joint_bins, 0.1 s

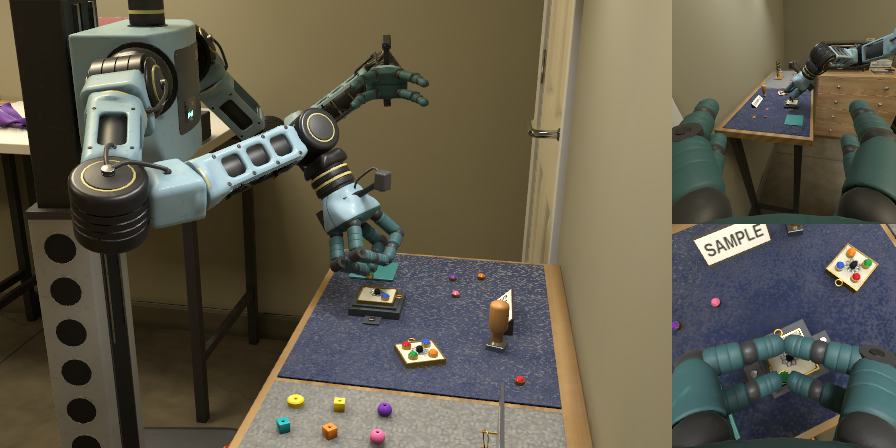R joints 8 70 -14 133 -145 92 -12, 448 -372 50, 47 -35 -81, -59 -81 0, 0, tips 19 -7 108, 19 7 108, -19 9 109, -19 -9 109. L joints 30 19 -2 98 -74 88 -145, 482 89 227, -1 -100 -7, -100 2 -4, 112, tips 19 66 131, 19 -66 131, -19 -66 131, -19 66 131. Torso joints 653. Camera 389 -1342 467, -1 94 -33, 100 1 0

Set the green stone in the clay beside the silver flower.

127 127 127 127 126 127 128 1 128 128 128 128 128 128 128 128 128 128 128 128 128 128 128 128 128 128 128 255 128 128 128 128 128 128 128 128 128 128 128 128 128
